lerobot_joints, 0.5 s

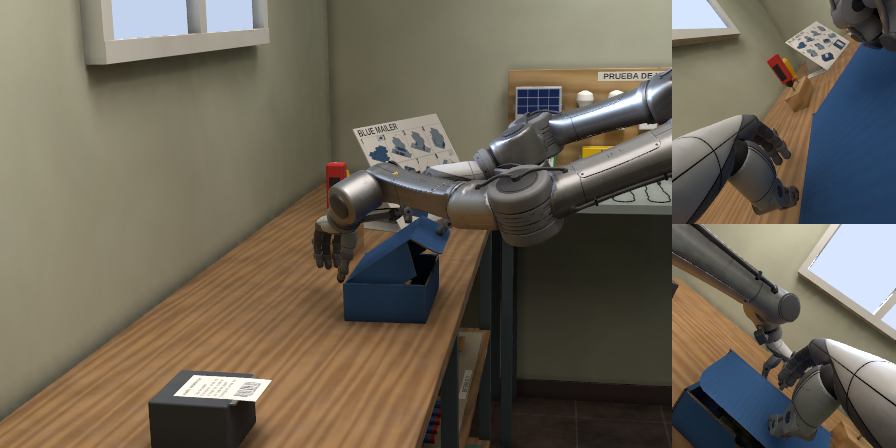R joints 64 38 -79 121 6 -84 91, 638 -2 166, 42 7 -91, 89 15 42, 50, tips 13 18 134, 25 84 136, 7 84 135, -11 84 132. L joints 64 25 -52 63 83 -44 -25, 813 -1 70, 13 -22 -97, -48 84 -25, 39, tips 14 -23 134, 25 -79 136, 6 -78 135, -11 -79 131. Torso joints 720. Base. Camera 440 1839 566, 19 -96 -21, -98 -19 -3
{"right_j1.pos": 63.9, "right_j2.pos": 38.2, "right_j3.pos": -78.5, "right_j4.pos": 121.1, "right_j5.pos": 5.6, "right_j6.pos": -84.2, "right_j7.pos": 91.3, "right_grip.pos": 48, "right_thumb_x.pos": 13.1, "right_thumb_y.pos": 17.5, "right_thumb_z.pos": 134.1, "right_index_x.pos": 25.1, "right_index_y.pos": 83.6, "right_index_z.pos": 135.7, "right_middle_x.pos": 6.6, "right_middle_y.pos": 83.8, "right_middle_z.pos": 135.5, "right_ring_x.pos": -11.2, "right_ring_y.pos": 84.2, "right_ring_z.pos": 131.6, "left_j1.pos": 63.9, "left_j2.pos": 24.7, "left_j3.pos": -52.3, "left_j4.pos": 62.9, "left_j5.pos": 82.5, "left_j6.pos": -44.0, "left_j7.pos": -25.2, "left_grip.pos": 38, "left_thumb_x.pos": 14.1, "left_thumb_y.pos": -23.0, "left_thumb_z.pos": 133.8, "left_index_x.pos": 24.6, "left_index_y.pos": -78.7, "left_index_z.pos": 135.6, "left_middle_x.pos": 6.4, "left_middle_y.pos": -78.4, "left_middle_z.pos": 135.4, "left_ring_x.pos": -11.2, "left_ring_y.pos": -79.3, "left_ring_z.pos": 131.2, "t1.pos": 719.9, "forward.pos": 0.0, "left.pos": 0.0, "turn_left.pos": 0.0}

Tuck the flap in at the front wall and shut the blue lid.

{"right_j1.pos": 63.3, "right_j2.pos": 37.9, "right_j3.pos": -79.1, "right_j4.pos": 118.6, "right_j5.pos": 4.6, "right_j6.pos": -82.0, "right_j7.pos": 91.5, "right_grip.pos": 49, "right_thumb_x.pos": 13.1, "right_thumb_y.pos": 17.6, "right_thumb_z.pos": 134.2, "right_index_x.pos": 25.3, "right_index_y.pos": 84.0, "right_index_z.pos": 135.7, "right_middle_x.pos": 6.5, "right_middle_y.pos": 83.9, "right_middle_z.pos": 135.5, "right_ring_x.pos": -11.2, "right_ring_y.pos": 84.3, "right_ring_z.pos": 131.6, "left_j1.pos": 62.3, "left_j2.pos": 26.2, "left_j3.pos": -53.0, "left_j4.pos": 67.3, "left_j5.pos": 80.0, "left_j6.pos": -43.4, "left_j7.pos": -21.7, "left_grip.pos": 38, "left_thumb_x.pos": 14.4, "left_thumb_y.pos": -22.9, "left_thumb_z.pos": 133.8, "left_index_x.pos": 24.6, "left_index_y.pos": -78.8, "left_index_z.pos": 135.6, "left_middle_x.pos": 6.4, "left_middle_y.pos": -78.4, "left_middle_z.pos": 135.4, "left_ring_x.pos": -11.2, "left_ring_y.pos": -79.6, "left_ring_z.pos": 131.2, "t1.pos": 720.7, "forward.pos": 0.0, "left.pos": 0.1, "turn_left.pos": 0.0}
